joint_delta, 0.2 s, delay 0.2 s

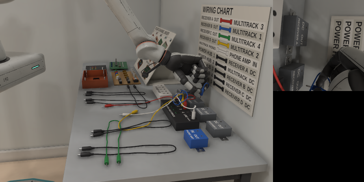R joints -29 58 87 -150 37 81, 810 280 76, 65 -47 -60, 60 80 1, 0, tips 24 53 155, 26 78 157, 10 64 89, -14 61 80, -31 60 73. Torso joints 589. Base. Camera 748 -704 422, -20 92 -34, 98 21 0

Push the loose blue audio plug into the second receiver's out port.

R521507479486425570501t502516492i503485491m500500500r500500500l501500499 B500500500
